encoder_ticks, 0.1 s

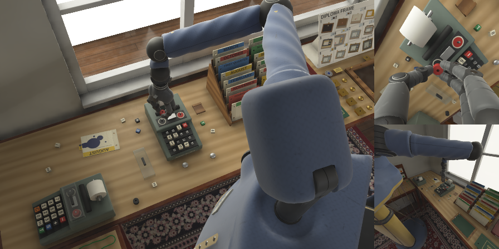R joints 61 73 -83 111 -74 -16 -52, 576 -515 163, 1 -1 -100, -100 5 -1, 13, tips 0 -18 176, 15 17 178, -15 17 178. Torso joints 907. Base. Camera 140 209 1357, 21 -50 -84, -90 -44 3
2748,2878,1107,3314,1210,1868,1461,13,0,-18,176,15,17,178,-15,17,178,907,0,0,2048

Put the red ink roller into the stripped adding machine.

2723,2937,1109,3331,1238,1881,1470,0,0,-13,174,15,12,177,-15,13,177,907,0,0,2048
